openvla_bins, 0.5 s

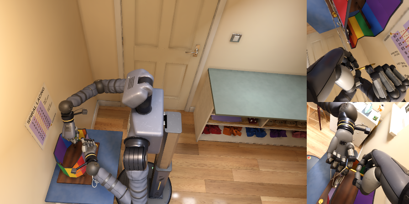R -447 219 1324, 8 54 84, -2 84 -54, 0, tips 18 37 106, 20 52 108, 6 44 67, -10 41 60, -21 40 54. L -419 205 1326, -37 -92 16, 11 -21 -97, 0, tips 18 -36 106, 18 -58 108, 7 -43 74, -10 -40 66, -21 -39 60. Base. Camera 1600, 7 -61 -79

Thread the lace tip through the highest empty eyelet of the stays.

128 128 128 128 128 128 0 128 128 128 128 128 128 128 128 128 128 128 128 128 128 128 128 128 128 128 128 128 0 128 132 128 129 134 127 128 128 128 128 128 128 128 128 128 128 128 128
